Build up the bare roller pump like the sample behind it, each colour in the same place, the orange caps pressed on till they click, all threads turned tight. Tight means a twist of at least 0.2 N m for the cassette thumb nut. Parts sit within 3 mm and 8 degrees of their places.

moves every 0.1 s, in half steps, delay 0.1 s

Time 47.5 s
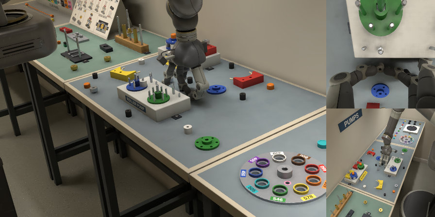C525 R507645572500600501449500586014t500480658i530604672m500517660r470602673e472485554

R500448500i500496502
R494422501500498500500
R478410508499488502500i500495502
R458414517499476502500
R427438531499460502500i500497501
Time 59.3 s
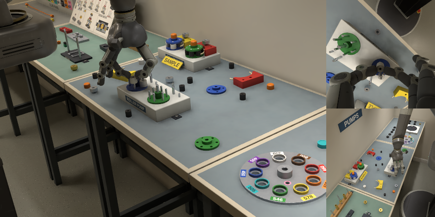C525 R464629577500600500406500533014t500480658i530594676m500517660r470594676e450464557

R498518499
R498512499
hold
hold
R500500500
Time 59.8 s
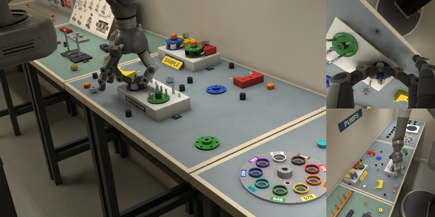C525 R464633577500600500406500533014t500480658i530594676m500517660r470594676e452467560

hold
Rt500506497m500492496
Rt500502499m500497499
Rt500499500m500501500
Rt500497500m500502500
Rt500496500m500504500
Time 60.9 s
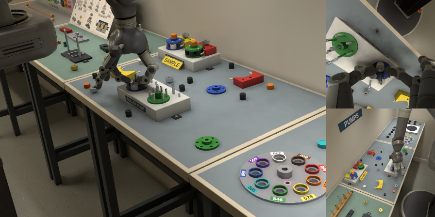C525 R464633577500600500406500533021t500477658i530609669m500521660r470611667e452467561

R498478496497502500500t500501500i500511491r500509492
R495476478496510502500i500507494r500506495
R491482457495518503500r500504497
R488492432492528504500
R485502413488538506500i500501499e503496490
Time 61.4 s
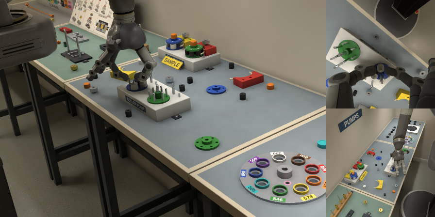C525 R463629572499600498408500540020t500477657i530624658m500521660r470625657e449463556

R485522419489536507500e523516500
R489540437491526505500e539534508
R493542464495514503500e534536515
R497530488499506502500e520528516
R498514499e510514510
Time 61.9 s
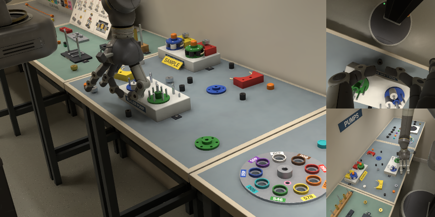C525 R460635554492599491422500563020t500477657i530624657m500521660r470624658e456468556

Re502504504
hold
hold
R500512500
R500524500
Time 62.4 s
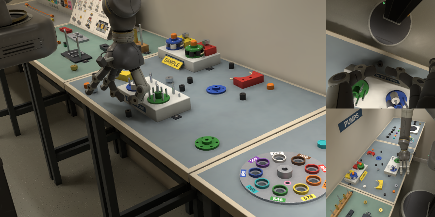C525 R460637554492599491423500563020t500477657i530625657m500521660r470624658e457470557

R502530501
R502528501
R500522500
R500514500
R500508500
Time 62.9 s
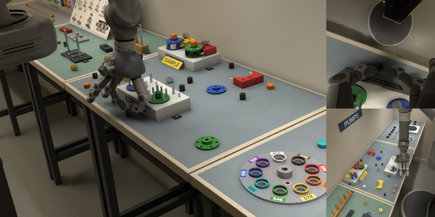C525 R460644554492599491423500563020t500477657i530625657m500521660r470624658e462477561

R500502500
hold
Rt500504500m500496500
Rm500495500
Rt500504500m500495500
Rt500504500m500495500
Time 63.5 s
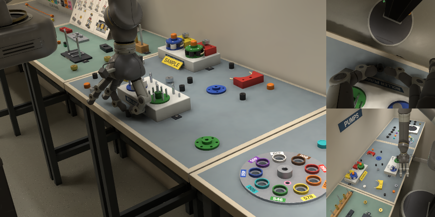C525 R460645554492599491423500563015t500480657i530625657m500518660r470624658e462478561

Rm500495500
Rt500498500m500499499
Rt500501499i500498502m500495497r500499500
Ri500494505r500497502
Rt500503499i500493506r500496503
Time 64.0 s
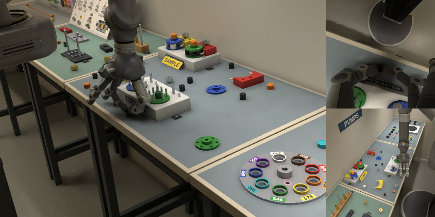C525 R460645554492599491423500563010t500481658i530624657m500514660r470623658e462477561

Ri500492506m500496499r500499501
Ri500493505r500501499
Rt500504498i500494504m500495498
Ri500495504m500494498r500500499
R500500500t500505497i500495504m500493497r500500499
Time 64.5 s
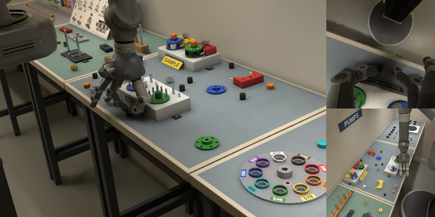C525 R460645554492599491423500563009t500481658i530614665m500514660r470615665e462477561

R500492500i500494504r500501500
R500476500t500506497i500494504m500492496r500501499
R500448500i500494503m500491496r500501499
R506422499499504502500t500507496i500494503m500490495r500497502
R524408502499520502500i500494503m500489495r500494504
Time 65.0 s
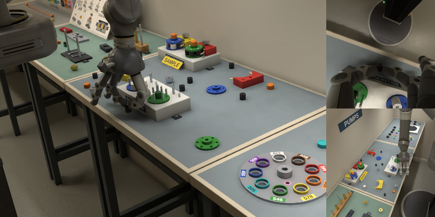C525 R460639554492599491423500563009t500482658i530606671m500514660r470612667e458472558

R550408504500540500500t500508496i500494503r500493504
R581428508499564502500i500494503r500494503
R604454511499580502500r500495503
R602486513499578502500i500496502m500488494r500493503
R583512508500566500500
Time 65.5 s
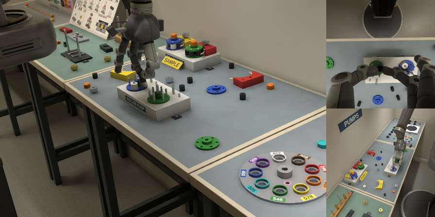C525 R476618556489599495458500591009t500482658i530597675m500514661r470604672e450458543

R550524504500540500500
R522522502500516500500r500495502
R506516502501506498500
R500508500
hold
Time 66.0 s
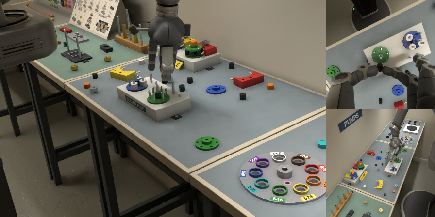C525 R489623558487599499491500600009t500482658i530595676m500514661r470596675e458464545

hold
R500500500
hold
R500502500
R500510500
R502518501
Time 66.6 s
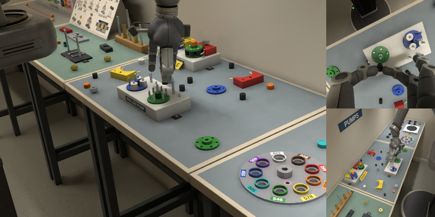C525 R489623557488599499491500600009t500482658i530595676m500514661r470595676e458465544

R502518501
R500516500
R498514499
R500514500
R500516500
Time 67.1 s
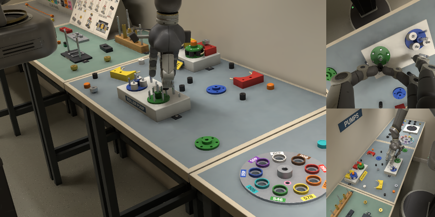C525 R489628558488599499491500600009t500482658i530595676m500514661r470595676e462468546

R500518500
R499516502
R499510502
R500504500
hold
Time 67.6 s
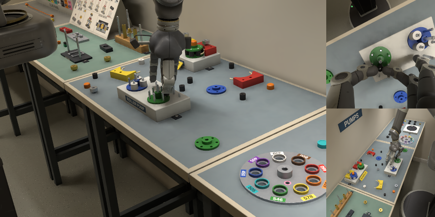C525 R489632558488599499491500600009t500482658i530595676m500514661r470595676e464471546

hold
Rt500506497m500491495
Rt500502499m500497499
Rt500499500m500501500
Rt500498500m500502500
Rt500496500m500504500
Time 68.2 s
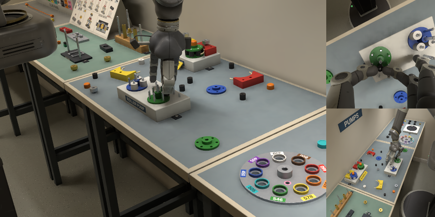C525 R489632558488599499491500600009t500482658i530595676m500514661r470595676e464471546

Rt500497500i500510495m500505500r500510495
Ri500517491r500520489
Ri500517490r500520489
R500498500t500498500i500516489m500502500r500516490
R499488502i500514489r500512491
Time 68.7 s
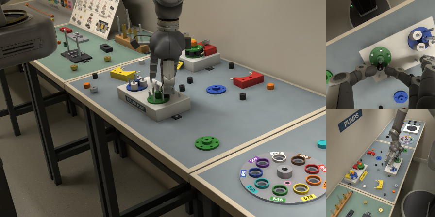C525 R489632558488599499491500600017t500479658i530611667m500519661r470614666e464471546

R501478506t500499500i500511492m500501499r500508493
R508478519500504497500i500507495
R513486538498510496500r500503497
R525494568499516494500
R533500593500520490500
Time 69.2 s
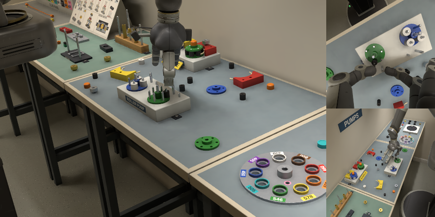C525 R491627564490600499496500600019t500477658i530624658m500520660r470624658e460468548

R536502603499522489500i500502498
R534508602499520489500
R527528581500516490500
R519546553501512493500
R510544526
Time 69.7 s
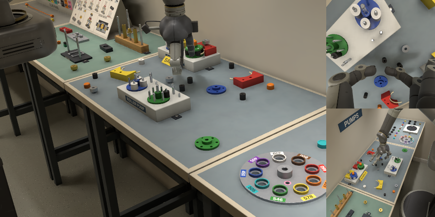C525 R500632589499600500515501599020t500477658i530623659m500520660r470624657e457475566

R504528508
R500512500501500498500
hold
hold
hold
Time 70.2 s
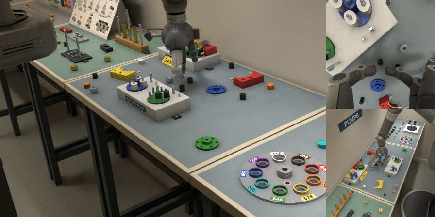C525 R501637591500600500516500599020t500477658i530623659m500520660r470624657e459481570

R500514500500514500500
R500526500500526500500
R500532500500524500500
R501528498500516500500
R500522497
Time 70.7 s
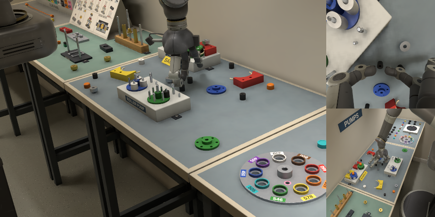C525 R500643591500600500531500595020t500477658i530623659m500520660r470624657e460485572

R500514500
hold
R500502500
Rt500504500i500502498m500496500
Rt500505500m500495500
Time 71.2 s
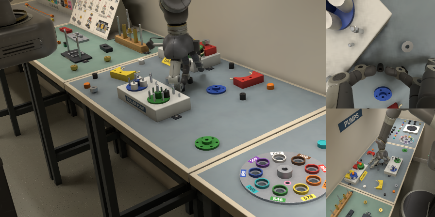C525 R500645591500600500533500594019t500477658i530623659m500520660r470624657e461487573

hold
Rt500504500m500495500
Rt500499500m500499500
Rt500501499i500501499m500496498r500498502
Rt500501498i500499501m500496497r500494505
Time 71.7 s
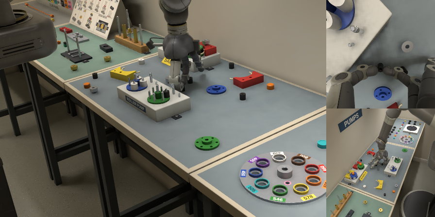C525 R500645591500600500533500595011t500481658i530622659m500516660r470624657e461487573

Rt500503498i500498502m500495497r500493506
Ri500498502m500496499r500492506
Ri500498502r500493505
Rt500503499i500497502m500495499r500493505
R500500500t500504499i500497503m500494498r500494504
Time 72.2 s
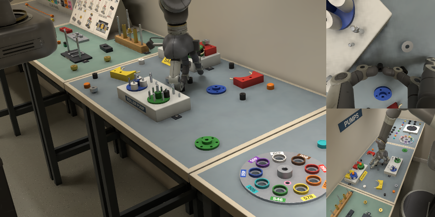C525 R500645591500600500533500595009t500481657i530619662m500514659r470614665e461487573

R500492500500502500500t500505498i500496503r500494504
R498476496i500493505m500492497r500494504e486482499
R493448479500508500500t500506497i500493505m500491496r500494504e473454486
R485422458500520500500t500507497i500494504m500490495r500493504e463432470
R475410426500534500500i500494503m500489494r500494503
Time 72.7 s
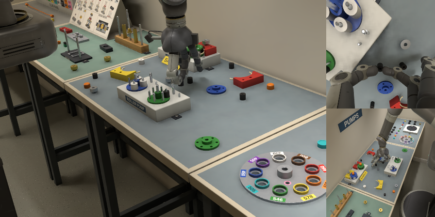C525 R500637588500600500538500593009t500482658i530610668m500514660r470606671e458482572

R463412402500544500500t500508496i500495503m500488494r500494503
R459438385499550502500i500493504r500494503
R458466382499550502500i500492504
R465488400499544502500
R473502425499534502500i500495502r500497501
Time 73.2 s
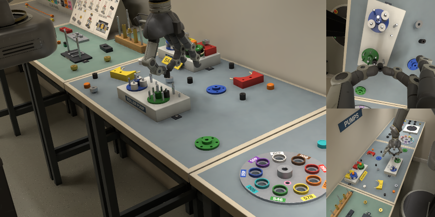C525 R490620560501600500573499569009t500482658i530600674m500514660r470597675e448462556

R484512456499520502500i500496502
R492516481499508502500
R499514494
R500508497
hold
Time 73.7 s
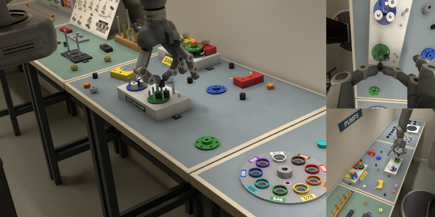C525 R487623552500600500581500559009t500482658i530595676m500514660r470595676e450461550

R500500500500502500500
hold
hold
R499508502
R499518502
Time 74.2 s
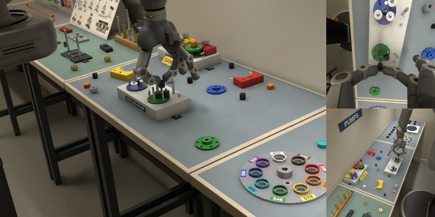C525 R487623552500600500582500558009t500482658i530595676m500514660r470595676e451462551

R500520503
R500516500
R500514500
R500514500
R500516500
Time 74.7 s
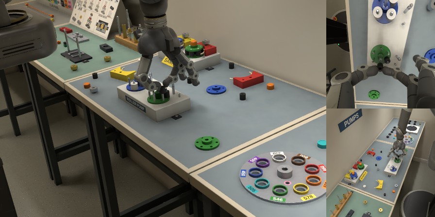C525 R487628552500600500581500558009t500482658i530595676m500514660r470595676e455465551

R500518500
R500514500
R498510499
hold
hold
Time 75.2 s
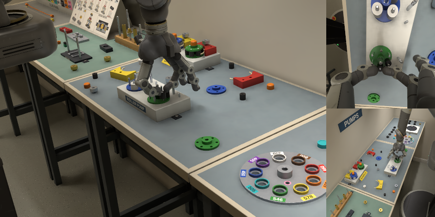C525 R486632552500600500581500558009t500482658i530595676m500514660r470595676e458468551

R500500500
hold
Rt500506496i500499500m500491495
Rt500502499i500499500m500497499
Rt500499500i500501500m500501500
Rt500498500i500501500m500502500
Rt500496500m500504500
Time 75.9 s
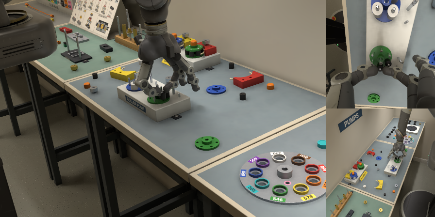C525 R486632552500600500581500558009t500482658i530595676m500514661r470595676e459468551

Rt500496500m500504500
Rt500496500
hold
R500498500t500495500i500503498m500504500r500504498
R500488500t500496500i500516491m500504500r500515492
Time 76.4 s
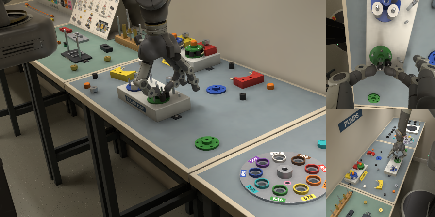C525 R486632552500600500581500558017t500478658i530596676m500518660r470595676e458468551

R499476504500502500500t500498500i500517490r500517491
R495468522500510500500i500516490r500520487
R492468545500518500500i500515489r500516489
R486482576500532500500i500512491
R481494600499542502500t500501500i500509493r500507494e442512589
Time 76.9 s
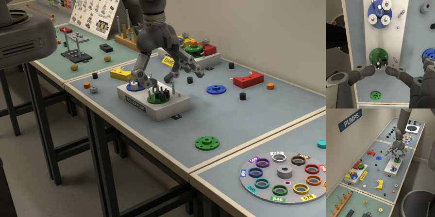C525 R486625557500600500586500552024t500475658i530615664m500522660r470617663e451464555

R477500612499548502500r500503497
R477500618498550499500
R476500619498552499500r500502499
R475500624500554500500
R476502629501556498500
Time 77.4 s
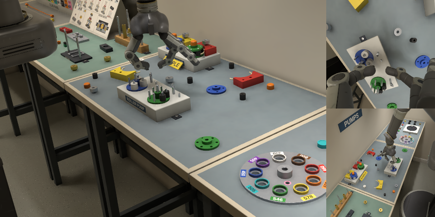C525 R480625587500600499600500508023t500475658i530625657m500522660r470624657e433469579

R476502629501556498500
R474500628501556498500
R476500626501556498500
R477500628500556500500e433562554
R477500628502556501500e440566549
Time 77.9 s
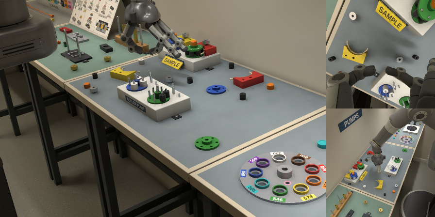C525 R473625622500600499589500455023t500475658i530625657m500522660r470625657e412482597

R475506624503554500500
R477514618501552498500
R482534596501542498500
R487556567503528500500
R495554535503516500500
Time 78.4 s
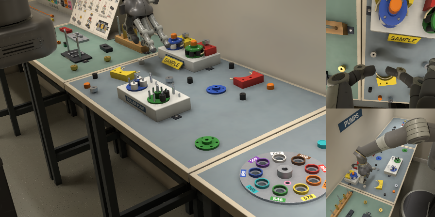C525 R466628655500600499558499418023t500475658i530625657m500522660r470625657e400503609

R501536511
R502518501503502500500
hold
hold
hold
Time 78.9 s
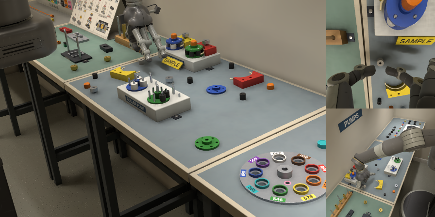C525 R465637660500600500551500414023t500475658i530625657m500522660r470625657e401511612

R501512498t500502500m500498499
R501524498t500501500m500497499
R502530501t500503498i500497502m500494497r500497503
R502528501t500501499i500499500m500498499r500499500
R500522500t500501501i500501499m500501501r500500499
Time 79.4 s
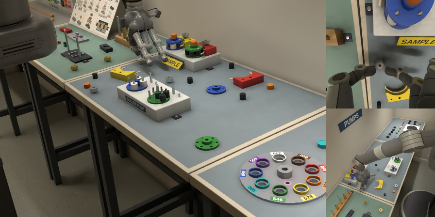C525 R465642660500600500551500414019t500477657i530624658m500519659r470624657e402514612

R498514499t500500501r500502498
R498506499
hold
hold
Rt500505500m500496500
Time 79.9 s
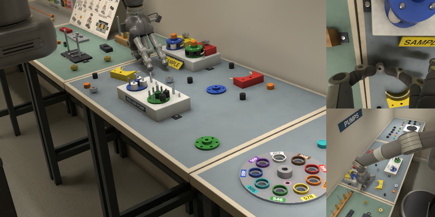C525 R465645660500600500551500414019t500477658i530625657m500520660r470625656e402516613

Rm500495500
Rt500505500m500495500
Rt500500499m500498499
Rt500502498i500496503m500495497r500496504
Ri500493506r500493506
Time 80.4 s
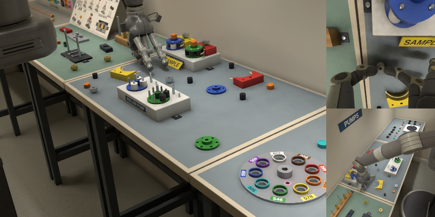C525 R465645660500600500551500414014t500480658i530625657m500518661r470625657e402516613

Rt500503499i500493506m500495498r500493506
Ri500493505m500494498
Rt500504498i500493505m500494497r500494504
Rt500505498i500493505m500493497r500494505
Ri500493505m500492496r500493505
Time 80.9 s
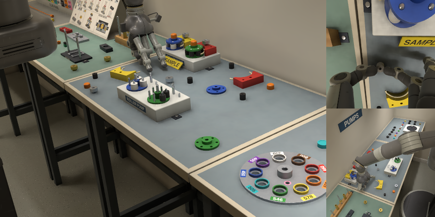C525 R465645660500600500551500414014t500480658i530614665m500517660r470615664e402516613

Rt500506497i500492505m500491496r500493505
Ri500493504r500497502
Rt500507496i500493504m500490495r500496502
Ri500493504m500489495r500496503
Rt500508496i500493504m500488494r500494503
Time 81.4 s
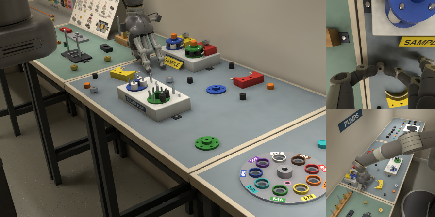C525 R465645660500600500551500414014t500480658i530604672m500517660r470608670e402516613

Ri500494503r500494503
Ri500495502r500497501
Rt500506497i500498501m500491496r500498501
Rt500502499i500501500m500497499r500501500
Rt500499500i500502499m500501500r500502499
Rt500498500m500502500r500502499
Rt500497500m500503500
hold
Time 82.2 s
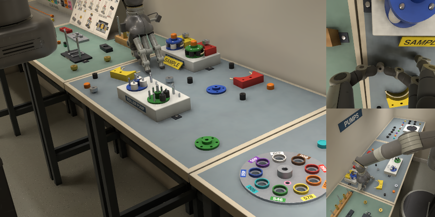C525 R465645660500600500551500414015t500479658i530599675m500518660r470604672e402516613

hold
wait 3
R501494498i500501500
R501486498
R500472500i500507496r500506496
R500464500i500515491r500513491
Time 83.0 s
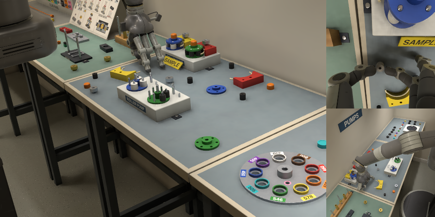C525 R465644660500600500551500414020t500477658i530600674m500520660r470604672e402515613

R500470500i500516490r500515489
R500480500i500516489r500513490
Ri500511491r500509493
Ri500508494r500506495
hold
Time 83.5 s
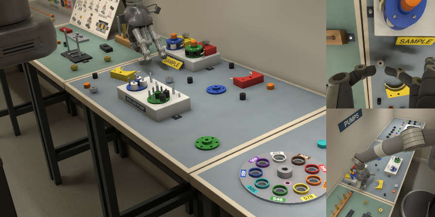C525 R465637660500600500551500414020t500477658i530621660m500520660r470621660e401510611

Ri500504496
Ri500502498r500501499
R501512498
R501524498
R500530500
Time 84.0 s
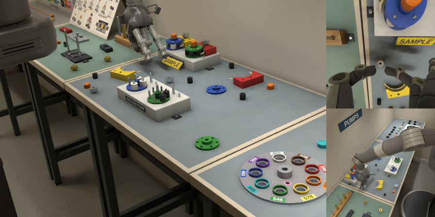C525 R465638660500600500551500414020t500477658i530624657m500520660r470624657e401511612

R498530499
R498522499
R500514500
hold
hold
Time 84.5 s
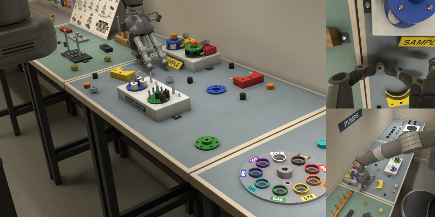C525 R465645660500600500551500414020t500477658i530624657m500520660r470624657e403516613

Rt500504500m500496500
Rt500505500m500495500
Rt500505500m500495500
Rt500499500m500499500
Rt500501498i500498502m500495497r500498502
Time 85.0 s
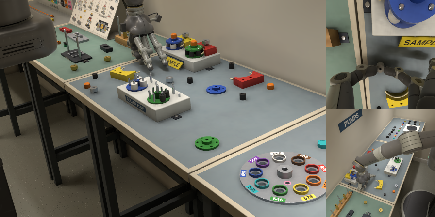C525 R465645660500600500551500414014t500480658i530624657m500517661r470624657e403516613

Rt500502498i500494505r500496504
Rt500503498i500493506m500495497r500494505
Ri500493506m500495498r500492506
Rt500504498i500492506m500494497r500492506
Rt500505498m500493497r500492506
